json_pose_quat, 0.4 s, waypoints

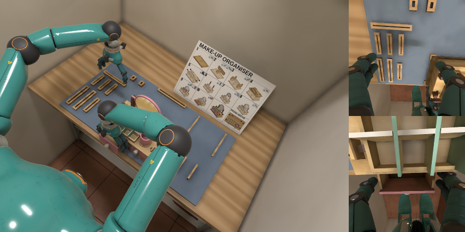R 395 56 75, 2 1 -100, 2 -100 -1, 119, tips 0 -69 146, 12 67 147, -12 67 146. L 617 243 165, -1 0 -100, 1 -100 0, 118, tips 0 68 145, 12 -67 147, -12 -67 147. Base. Camera 81 -282 1020, 52 18 -84, 56 -81 17
{"right": {"position": [0.395, 0.056, 0.075], "rotation": [0.005, -1.000, -0.008, -0.011], "gripper": 0.119, "thumb": [0.000, -0.069, 0.146], "index": [0.012, 0.067, 0.147], "middle": [-0.012, 0.067, 0.146]}, "left": {"position": [0.617, 0.243, 0.165], "rotation": [0.002, -1.000, -0.005, 0.005], "gripper": 0.118, "thumb": [0.000, 0.068, 0.145], "index": [0.012, -0.067, 0.147], "middle": [-0.012, -0.067, 0.147]}, "base": [0.000, 0.000, 0.000]}

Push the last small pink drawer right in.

{"right": {"position": [0.368, 0.057, 0.075], "gripper": 0.118, "thumb": [0.000, -0.068, 0.146], "middle": [-0.012, 0.068, 0.146]}, "left": {"thumb": [0.000, 0.069, 0.145]}}
